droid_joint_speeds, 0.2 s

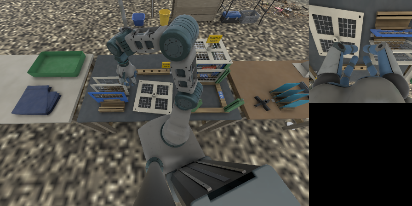R joints 40 -83 16 103 0 62 17, 463 146 972, 0 0 -100, 90 43 0, 28, tips 0 -23 157, 24 0 158, 0 23 158, -23 0 158. Torso joints 583. Base. Camera -2 142 1534, 41 -15 -90, -34 -94 0

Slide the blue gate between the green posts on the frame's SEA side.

[-0.64, 0.26, 0.38, -0.56, 0.00, 0.18, 0.38, 0.83, 0.000, 0.000, 0.000, 0.000, 0.000, 0.000, 0.000, 0.000, 0.000, 0.000, 0.000, 0.000, 0.000, 0.000, 0.000, 0.00]
